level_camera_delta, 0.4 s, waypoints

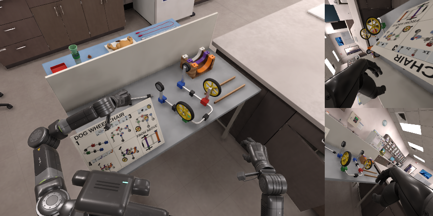R 401 855 399, 1 88 47, 1 -47 88, 33, tips 15 23 124, 24 71 126, 6 71 125, -10 41 66, -21 39 60. L -199 847 684, -38 54 75, -93 -25 -29, 32, tips 15 -23 125, 24 -70 125, 7 -71 126, -10 -40 66, -21 -39 59. Base. Camera 1179, 3 81 59, 100 -3 0

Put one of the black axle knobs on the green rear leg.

R500500500500500500501t500500501i500500500m500500500r500500499l500500500 L415534518487461469500t500500500i500500500m500500500r500500500l500500500 B500500500
